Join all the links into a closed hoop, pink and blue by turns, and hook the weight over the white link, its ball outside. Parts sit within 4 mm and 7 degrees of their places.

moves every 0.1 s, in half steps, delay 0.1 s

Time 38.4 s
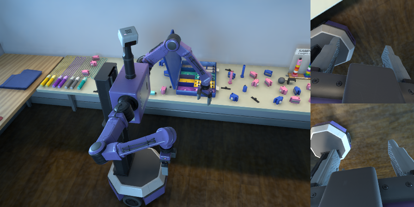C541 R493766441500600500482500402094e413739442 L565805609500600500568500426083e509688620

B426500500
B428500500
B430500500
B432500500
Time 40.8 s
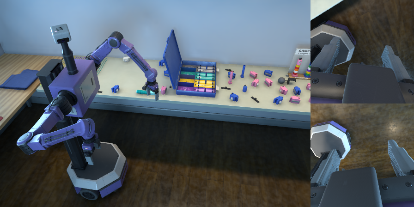C541 R406766457500600500482500402094e326739459 L477805626500600500568500427083e422688637

L457500612500476500500
L443498643500470500500
L436500662500466500500
L434500669500464500500
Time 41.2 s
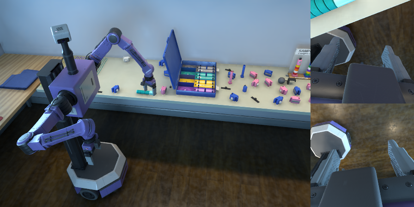C541 R406766458500600500482500402094e326739459 L469804646500600500578500438083e418683647

L432500669500464500500
L431500670501464502500
L429500671503466501500
L427500672503466501500
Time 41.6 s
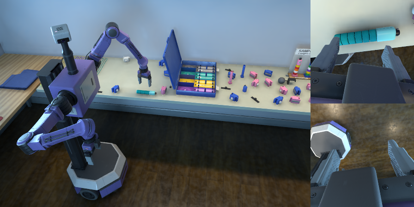C541 R406766457500600500482500402094e326739459 L458804674500600499589499455083e413680661

L426500670503466501500
L424500671501466502500
L424500671503466501500
L422500670503466501500
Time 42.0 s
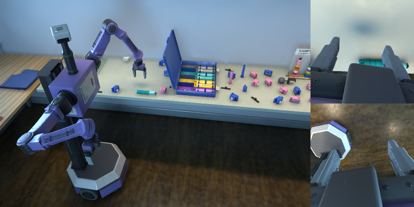C541 R406766457500600500482500402094e326739459 L446805702500600499596500473083e407680676

L420500670503464501500
L416500667501464502500e479526565
L416500667503464501500e497532551
L416498667503464501500e510540546
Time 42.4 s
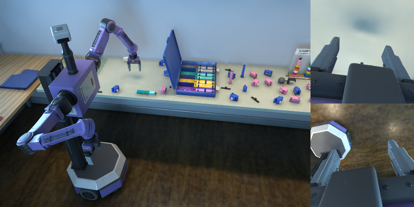C541 R406766458500600500482500402094e326739459 L432805729500600499600500493083e402684687

L419498668503464501500e508548553
L419496668502464499500e505558561
L418498667502464499500e499566567
L419498662502466499500
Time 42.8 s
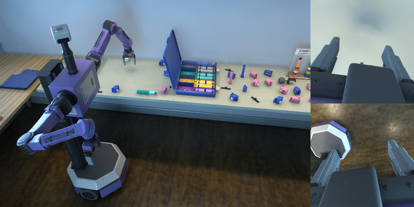C541 R406766457500600500482500402094e326739459 L419805756500600499599500514083e403693697

L429498641503470501500
L443498611503476501500e490564549
L466498570e499544529
Le504524511
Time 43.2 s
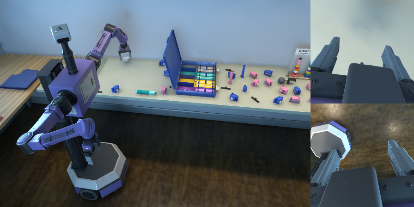C541 R406766458500600500482500402094e326739459 L409805775500600499596500528083e401704706

hold
hold
L499498503
hold
hold
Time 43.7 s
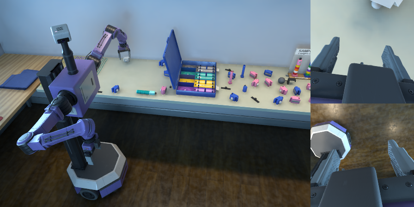C541 R406766458500600500482500402094e326739459 L408805777500600500596500529083e401705706

L501506530507498501500
L502512559517498504500
L504518585524500506500
L503522594526500507500
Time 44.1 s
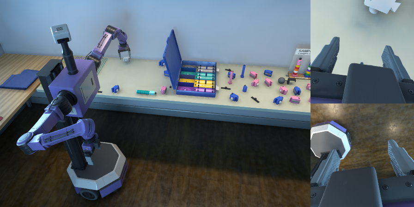C541 R406766457500600500482500402094e326739459 L408806782498600505596500530083e401709709

L503534587525500507500
L500548575519500505500
L498564555512500504500
L497570536
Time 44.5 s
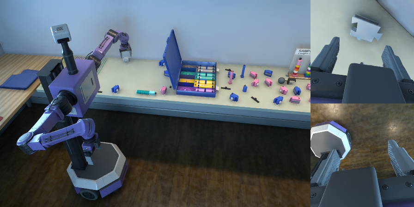C541 R406766457500600500482500402094e326739459 L408812796495598517596500529083e400721713

L497554519
hold
L499508503502500499500
L500500500
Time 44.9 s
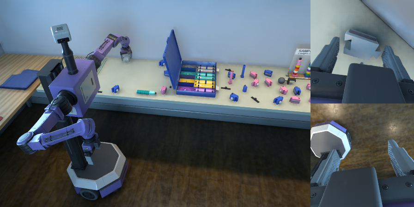C541 R406766458500600500482500402094e326739459 L408820799494598518596500530083e398728716

hold
hold
L500500500500500500460
L500500500500500500460
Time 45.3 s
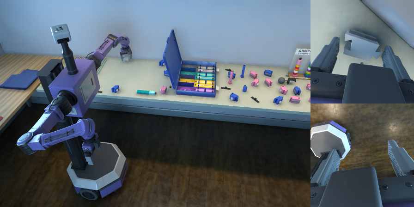C541 R406766458500600500482500402094e326739459 L408820799494598519596500530080e398728716

L500498500500500500460
L500500500500500500490
L499498492500500500490
L495496478500500500490
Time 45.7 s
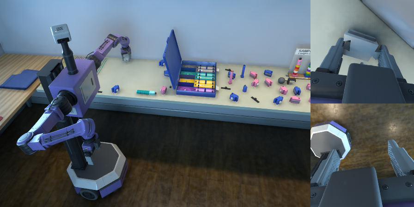C541 R406766458500600500482500402094e326739459 L408820799494598519596500530065e398727716

L494494464
L491498456
L491502463
hold
